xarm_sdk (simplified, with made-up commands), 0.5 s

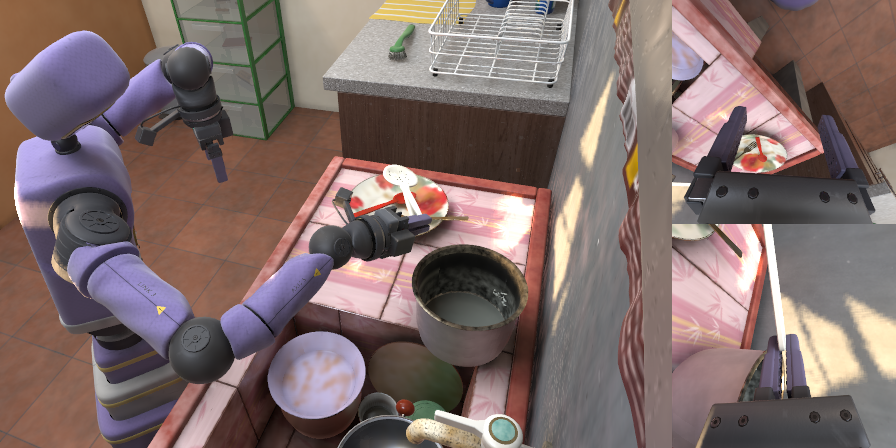R 544 -282 163, 95 15 -27, 27 5 96, 4. L 276 -25 219, 0 0 -100, 0 100 0, 68. Camera 207 -798 721, 26 70 -67, 91 -41 -8
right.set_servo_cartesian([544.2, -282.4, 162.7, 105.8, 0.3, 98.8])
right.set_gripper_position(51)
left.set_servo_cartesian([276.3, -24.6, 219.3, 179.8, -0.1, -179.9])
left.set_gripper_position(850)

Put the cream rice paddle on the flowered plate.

right.set_servo_cartesian([562.1, -206.7, 96.5, 104.8, -2.8, 100.6])
right.set_gripper_position(0)
left.set_servo_cartesian([276.2, -24.7, 219.2, 179.9, -0.1, -179.9])
